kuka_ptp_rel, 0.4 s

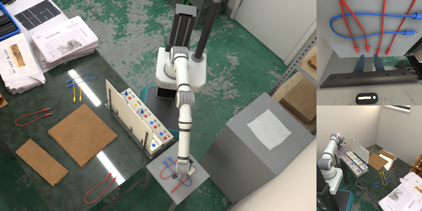R joints -6 71 52 20 80 37, 690 145 58, -39 30 -87, -62 -79 1, 28. Torso joints 506. Base. Camera 1343 -178 1888, -50 4 -87, -9 99 10

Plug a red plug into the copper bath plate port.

PTP_REL {A1 -0.12, A2 1.36, A3 -1.78, A4 0.14, A5 0.46, A6 0.36}
